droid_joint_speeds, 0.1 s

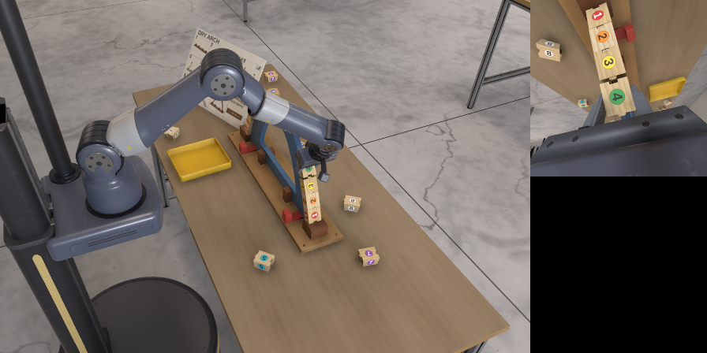R joints 16 63 57 29 72 -120, 620 -56 225, -1 49 -87, -100 -2 1, 43. Torso joints 588. Base. Camera 73 -1019 1170, 29 69 -67, 92 -39 1

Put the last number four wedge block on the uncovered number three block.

[0.00, 0.04, -0.01, 0.01, -0.03, -0.02, 0.69, 0.000, 0.000, 0.000, 0.00]
